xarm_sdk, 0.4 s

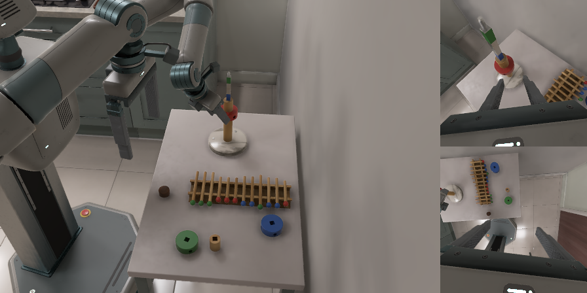R 498 -156 482, 0 0 -100, 0 -100 0, 128. L 535 283 189, 24 46 -86, 89 -46 0, 54. Base. Camera 861 -749 1082, -22 69 -69, 95 30 0
right.set_servo_cartesian([498.2, -156.0, 482.4, 179.9, 0.1, 0.0])
right.set_gripper_position(850)
left.set_servo_cartesian([535.3, 282.8, 189.2, -179.8, -31.0, 62.4])
left.set_gripper_position(359)
base.move(0.0, 0.0, 0.0)

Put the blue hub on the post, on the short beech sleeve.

right.set_servo_cartesian([498.6, -156.5, 482.3, 180.0, 0.1, 0.0])
left.set_servo_cartesian([609.1, 198.4, 156.9, -180.0, -22.1, 65.8])
left.set_gripper_position(592)
base.move(0.1, 0.1, 0.0)
